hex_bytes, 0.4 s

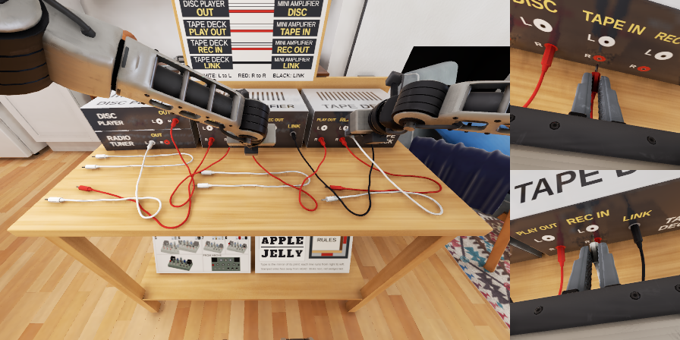R 269 262 459, 0 67 74, 100 0 1, 11. L -10 301 460, -1 71 71, 100 1 1, 10. Base. Head -1 41. Camera 343, 0 66 75, 100 0 0

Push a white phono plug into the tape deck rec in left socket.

82680682C800800800FF882980782F80082B7FFFFF800800800800800
